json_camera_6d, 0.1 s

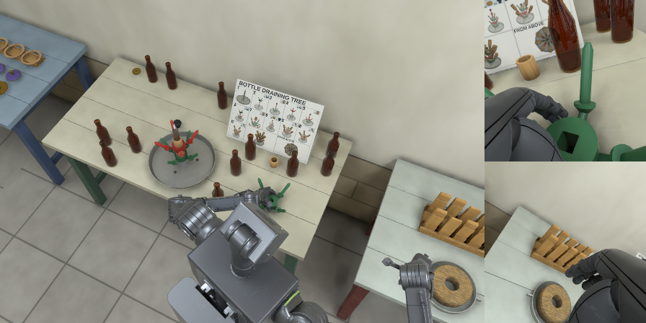R 513 333 1313, 1 54 84, 70 -60 38, 81, tips 13 -10 103, 18 89 104, 3 90 105, -11 90 102, -24 88 86. L 128 179 1910, 43 56 71, -20 82 -53, 76, tips 13 5 105, 20 -84 105, 5 -84 105, -9 -34 55, -18 -33 49. Base. Camera 1727, -1 -54 -84
{"right": {"position": [0.513, 0.333, 1.313], "rotation": [-0.713, -0.584, 0.388, 0.702, -0.603, 0.380], "gripper": 0.081, "thumb": [0.013, -0.010, 0.103], "index": [0.018, 0.089, 0.104], "middle": [0.003, 0.090, 0.105], "ring": [-0.011, 0.090, 0.102], "little": [-0.024, 0.088, 0.086]}, "left": {"position": [0.128, 0.179, 1.910], "rotation": [0.881, -0.089, -0.464, -0.198, 0.822, -0.534], "gripper": 0.076, "thumb": [0.013, 0.005, 0.105], "index": [0.020, -0.084, 0.105], "middle": [0.005, -0.084, 0.105], "ring": [-0.009, -0.034, 0.055], "little": [-0.018, -0.033, 0.049]}, "base": [0.000, 0.000, 0.000]}

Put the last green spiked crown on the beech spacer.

{"right": {"position": [0.513, 0.333, 1.313], "rotation": [-0.713, -0.585, 0.388, 0.702, -0.603, 0.380], "gripper": 0.081, "thumb": [0.013, -0.010, 0.103], "index": [0.018, 0.089, 0.104], "middle": [0.003, 0.090, 0.105], "ring": [-0.011, 0.090, 0.102], "little": [-0.024, 0.088, 0.086]}, "left": {"position": [0.127, 0.180, 1.912], "rotation": [0.882, -0.089, -0.462, -0.197, 0.822, -0.534], "gripper": 0.071, "thumb": [0.013, 0.001, 0.105], "index": [0.020, -0.079, 0.105], "middle": [0.005, -0.079, 0.105], "ring": [-0.009, -0.034, 0.055], "little": [-0.018, -0.033, 0.049]}, "base": [0.000, 0.000, 0.000]}
